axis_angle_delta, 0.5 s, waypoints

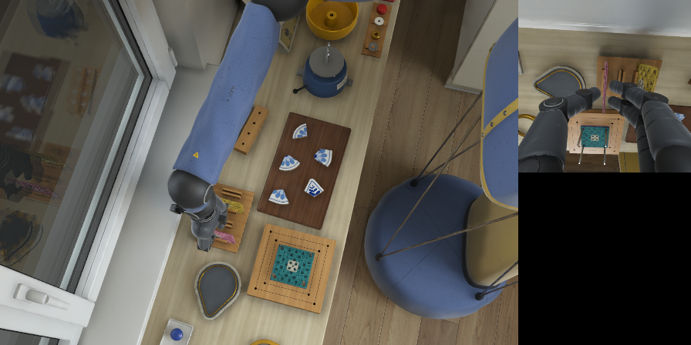R 747 242 130, 0 0 -100, -12 -99 0, 12, tips 0 -18 176, 15 17 178, -15 17 178. Camera 506 577 1625, 9 -32 -94, -99 -15 -5

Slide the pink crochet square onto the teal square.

position: 0.0 0.0 -1.4; rotation: 0.72 -0.69 -0.05 0.1; thumb: 0.0 0.0 0.0; index: 0.0 0.0 0.0; middle: 0.0 0.0 0.0
